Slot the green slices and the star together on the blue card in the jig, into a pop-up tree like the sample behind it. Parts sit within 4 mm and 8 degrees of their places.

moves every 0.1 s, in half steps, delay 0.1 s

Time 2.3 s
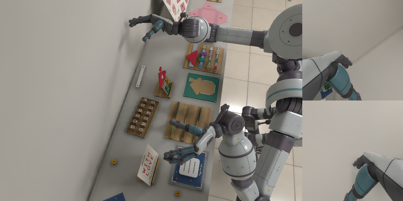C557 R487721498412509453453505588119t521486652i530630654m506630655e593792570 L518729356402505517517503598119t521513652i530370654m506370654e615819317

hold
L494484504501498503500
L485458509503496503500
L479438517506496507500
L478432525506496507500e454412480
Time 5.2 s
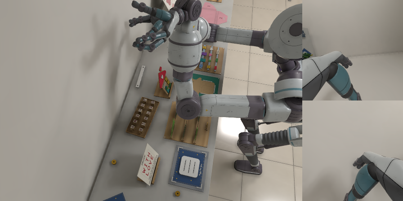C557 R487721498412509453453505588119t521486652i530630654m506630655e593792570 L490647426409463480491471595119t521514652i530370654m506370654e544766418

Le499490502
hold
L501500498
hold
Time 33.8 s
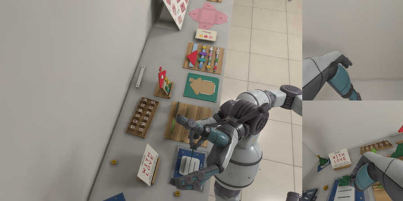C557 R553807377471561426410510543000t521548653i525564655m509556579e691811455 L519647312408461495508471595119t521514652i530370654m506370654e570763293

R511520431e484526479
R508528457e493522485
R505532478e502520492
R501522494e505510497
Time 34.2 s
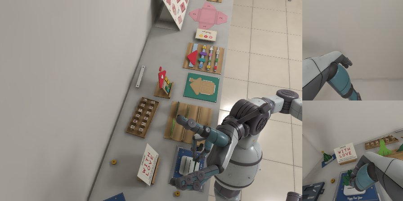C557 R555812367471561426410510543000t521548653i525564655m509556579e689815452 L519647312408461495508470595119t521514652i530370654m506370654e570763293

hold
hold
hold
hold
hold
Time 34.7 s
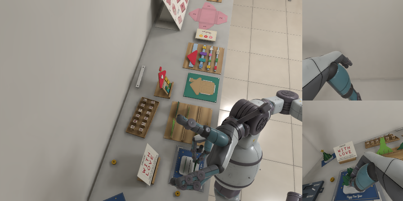C557 R555813367471560426410510543000t521548653i525564655m509556579e689816452 L519647312408461495508471595119t521514652i530370654m506370654e570763293

R500500500500502500500
hold
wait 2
R497508499505502497500
R496514498508502495500
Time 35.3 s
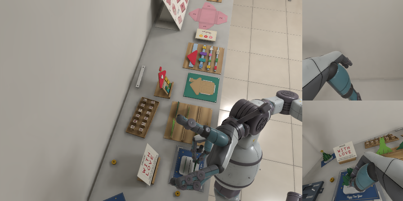C557 R555813367471561426411510544000t521548653i525564655m509556579e689816451 L519647312408461495508471595119t521514652i530370654m506370654e570763293

R498512497507502496500
Rt503513496i502488496m500500499
hold
hold
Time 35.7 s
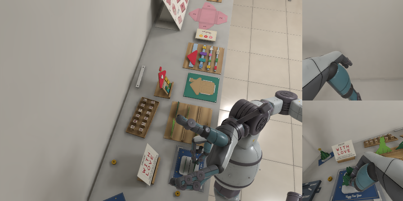C557 R555816367471564429411511545000t521548653i525565655m509556579e688816451 L518647312408461495508471595119t521514652i530370654m506370654e570763293

hold
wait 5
R499502498
R499504498
R500508500498500501500
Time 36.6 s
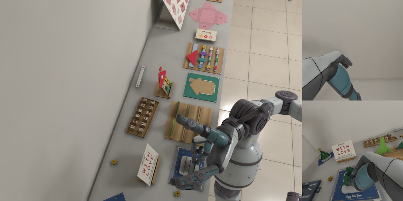C557 R555816367471564429411510545000t522548653i525564655m509556578e688816451 L519647312408461495508471595119t521514652i530370654m506370654e570763293

R501508502
R501510502496500500500
R501510502494500502500
R499512503494500502500
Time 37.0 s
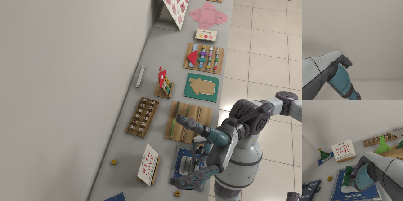C557 R555818367471562427411511545000t522548653i525564655m509556578e689818451 L519647312408461495508471595119t521514652i530370654m506370654e570763293

R499508503
hold
hold
hold
hold
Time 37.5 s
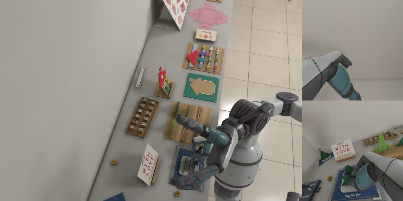C557 R555819367470561426411511545000t522548653i525564655m509556578e690819450 L519647312408461495508471595119t521514652i530370654m506370654e570763293

hold
Rt502507498i501494498
R502502499t499500500i500499500
R500504500t500499500i500501500
R500504500
Rt501500500i500501500
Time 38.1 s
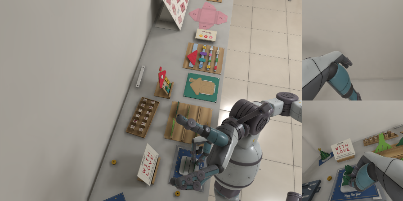C557 R555819367470561426411511545000t521546653i525566655m509556578e690819450 L519647312408460495508471595119t521514652i530370654m506370654e570763293

Rt500499500i500501500
Rt500495500i499505500m500500501
Rt500492500i499511499m500499507
Rt500494500i499509500m500498509
Rt500498500i499505500m500497507
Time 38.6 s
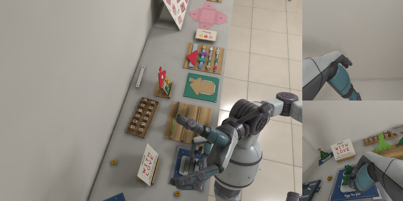C557 R555819367470561426411511545001t521542653i524571655m509555580e690819450 L519647312408461495508471595119t521514652i530370654m506370654e570763293

Rt500501500m500498505
Rt500502500m500499504
hold
Rm500501502
Rm500501502
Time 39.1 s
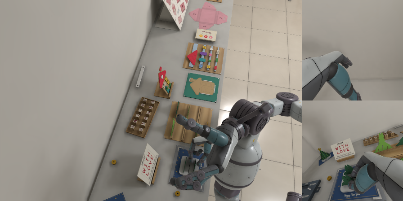C557 R555819367470561426411511545003t521541653i524576655m509552591e690819450 L519647312408461495508471595119t521514652i530370654m506370654e570763293

Rm500501502
Rm500501502
R503494508
R506484520
R508472538
R510462553e523468528
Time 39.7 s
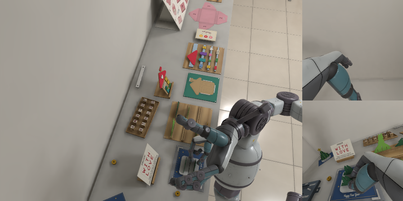C557 R555817370470561426411511545004t521541653i524576655m509554593e692817452 L518647312408461495508471595119t521514652i530370654m506370654e570763293

R506460572498500501500e528460532
R499462591
R489468602
R484468605498500501500
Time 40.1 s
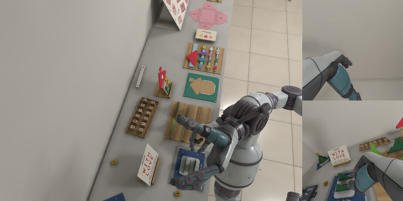C557 R556811382470560426411511545004t521541653i524576655m509554593e696811457 L519647312408460495508471595119t521514652i530370654m506370654e570763293

R482474606
R482478606498500501500
R481478607
R479482606498500501500e499478510
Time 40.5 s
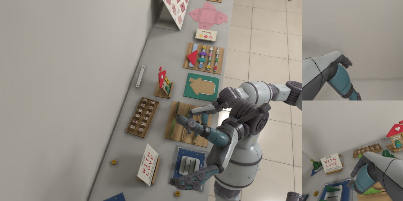C557 R552804406470559425411511544004t521541653i524576655m509554593e700805461 L519647312408461495508471595119t521514652i530370654m506370654e570763293

R479484606498500501500e495480508
R479486606498500501500e489482505
R477486605e484486501
R477490605498500501500e477486498
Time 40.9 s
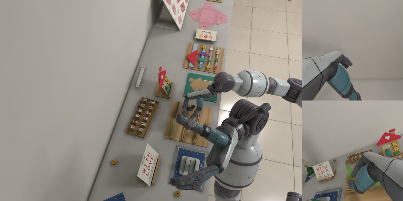C557 R549801425470558424411511544004t521541653i524576655m509554593e699802462 L519647312408461495508471595119t521514652i530370654m506370654e570763293

R478494604
R479498601
R483504592
R484506579499500503500
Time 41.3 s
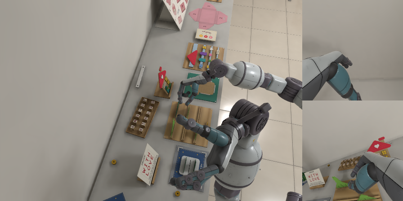C557 R544800446470557423410511543004t521541653i524576655m509554593e693800461 L519647312408461495508471595119t521514652i530370654m506370654e570763293

R488510567
R489512554
R493510533
R497506514
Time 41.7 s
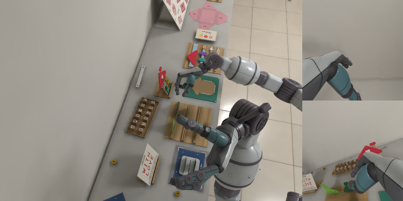C557 R541801462470556423410510543004t521541653i524576655m509554593e687798459 L519647312408461495508471595119t521514652i530370654m506370654e570763293

hold
hold
hold
hold
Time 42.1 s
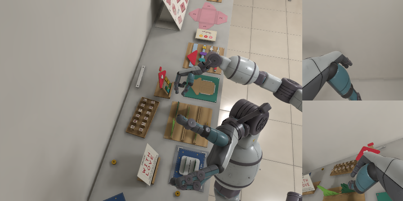C557 R541802462469556423410510543004t521541653i524576655m509554593e687798459 L519647312408461495508471595119t521514652i530370654m506370654e570763293

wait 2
R495510484499500498500
R491522468
R486530456e501514494
R488528458e502512496
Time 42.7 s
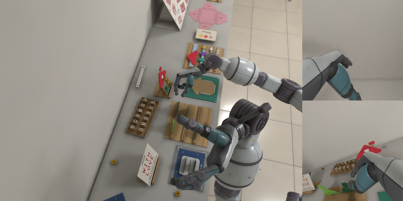C557 R540805458470556423410511543004t521541653i524576655m509554593e687800458 L519647312408461495508471595119t521514652i530370654m506370654e570763293

R492524465
R494520473
R496510486
hold
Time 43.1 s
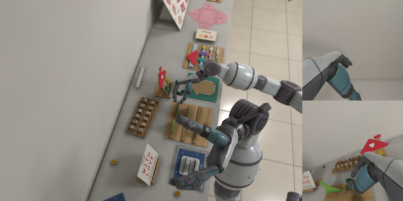C557 R538809452470556423410511543004t521541653i524576655m509554593e687802457 L519647312408461495508471595119t521514652i530370654m506370654e570763293

hold
hold
Rt500503500i500497500
Rt500504500i501495500
Rt500504500i501495500
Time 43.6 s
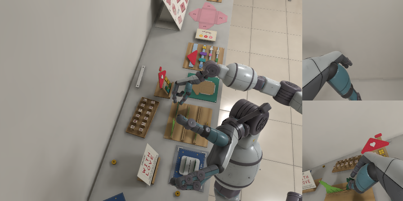C557 R538809452470556423410511543002t521542653i524574655m509554593e687802457 L519647312408461495508471595119t521514652i530370654m506370654e570763293

Rt500504500i501495500
Rt500504500i501495500
Rt500504500i500495500
Rt500504500i500496500
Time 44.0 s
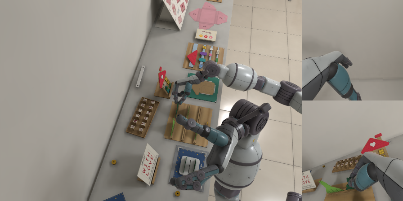C557 R538809452470556423410511543000t522547653i525568655m509554593e687802457 L519647312408461495508471595119t521514652i530370654m506370654e570763293

Rt500501500i500498500
Rt500505498i501493497m500500498
Rt501510496i502488495m500499496
Rt501514495i502486495
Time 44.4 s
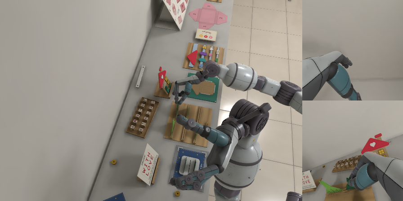C557 R538809452470556423410511543000t522548653i525566655m509554592e687802457 L519647312408461495508471595119t521514652i530370654m506370654e570763293

Ri502487495m500500496
Rm500500496
Rm500500496
Rm500500496
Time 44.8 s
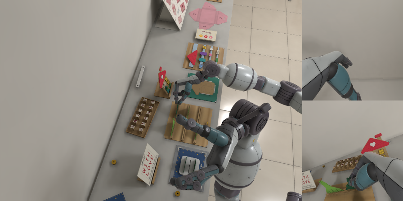C557 R538809452470556423410511543000t521549653i525565655m509553586e687802457 L519647312408461495508471595119t521514652i530370654m506370654e570763293

hold
Rm500500496
hold
R500492500
R500482500m500501498
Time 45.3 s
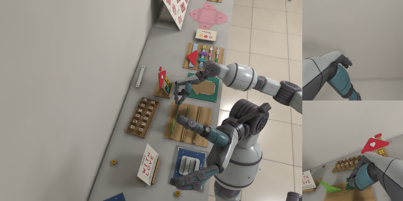C557 R538809452470556423410511543000t521549653i525565655m509553581e687802457 L519647312408461495508471595119t521514652i530370654m506370654e570763293

R501466497
R502458489
R505450463m500502499
R508450438
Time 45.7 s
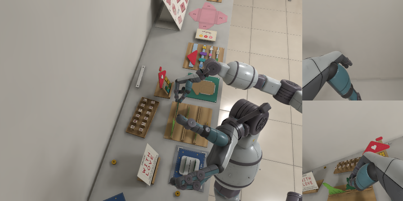C557 R538803451470556423410511543000t521549653i525565655m509554580e687800458 L519647312408460495508471595119t521514652i530370654m506370654e570763293

R510450415
R512456407e514488510
R512462400
R512464400
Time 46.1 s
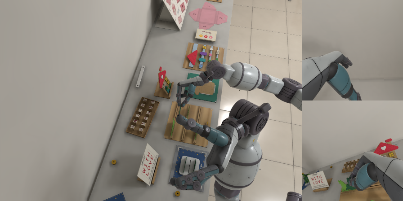C557 R540793433470557423411511543000t521549653i525565655m509556579e690798460 L519647312408460495508471595119t521514652i530370654m506370654e570763293

R512470395
R512474395
R513480394
R513484394e488498496
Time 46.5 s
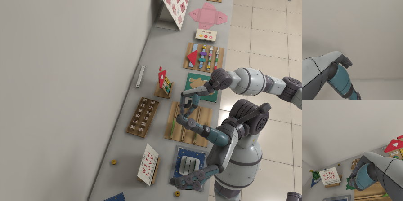C557 R543787412470556423411511543000t521549653i525565655m509556579e689798460 L519647312408460495508471595119t521514652i530370654m506370654e570763293

R514490392e485498495
R514496392
R513504394
R513512397
